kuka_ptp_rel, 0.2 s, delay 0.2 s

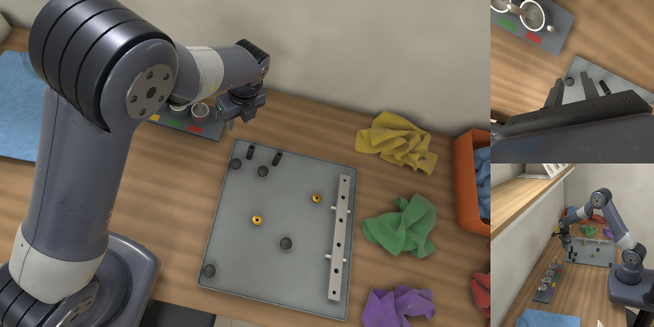R joints 20 46 80 1 54 -66, 529 -167 145, 0 1 -100, 72 -69 0, 36. Torso joints 581. Base. Camera 140 -228 812, 39 1 -92, 28 -95 11

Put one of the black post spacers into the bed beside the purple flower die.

PTP_REL {A1 1.46, A2 1.50, A3 -0.11, A4 0.01, A5 -1.38, A6 -1.46}
